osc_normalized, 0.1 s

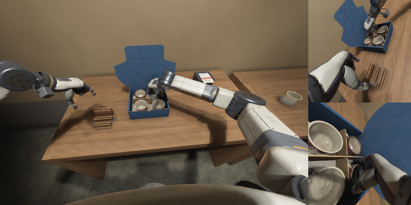R 663 -77 848, 26 -24 -93, 68 73 0, 65, tips 14 -7 124, 20 101 126, 6 45 62, -10 43 56, -22 42 51. L 503 274 994, 2 -1 -100, -76 64 -3, 56, tips 15 2 125, 15 -96 126, 6 -43 74, -10 -40 66, -22 -39 60. Base. Camera 127 -8 1378, 65 -7 -76, -10 -99 0

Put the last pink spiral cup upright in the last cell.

[0.000, 0.004, 0.089, 0.000, 0.000, 0.000, -0.41, 0.000, 0.000, 0.000, 0.000, 0.000, 0.000, 0.000, 0.000, 0.000, 0.000, 0.000, 0.000, 0.000, 0.000, 0.000, 0.053, -0.108, 0.045, -0.066, -0.105, 0.000, 0.13, 0.000, -0.026, -0.001, 0.001, 0.028, -0.001, 0.000, 0.000, 0.000, 0.000, 0.000, 0.000, 0.000, 0.000, 0.000, 0.000, 0.000, 0.000]
